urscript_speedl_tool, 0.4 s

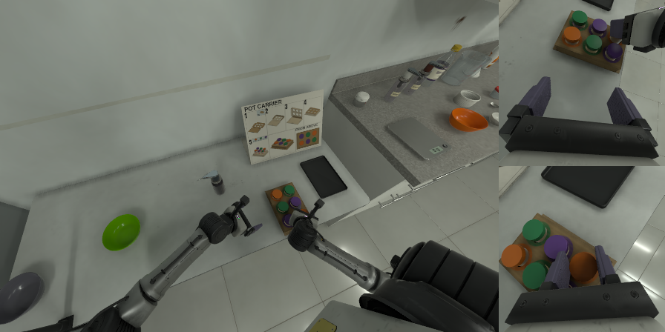R 231 725 226, 34 67 66, 89 0 -45, 43. L 3 678 197, 65 64 40, 52 0 -85, 94. Base. Camera 788, 0 85 53, 100 0 0

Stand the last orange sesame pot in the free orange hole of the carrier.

speedl(in_tool([-0.011, 0.000, 0.010, 0.01, -0.01, 0.02]), a=5) # right
rq_move(98) # right
speedl(in_tool([0.000, 0.000, 0.000, 0.00, 0.00, 0.00]), a=5) # left
rq_move(0) # left
set_base([0.000, 0.000, 0.000])
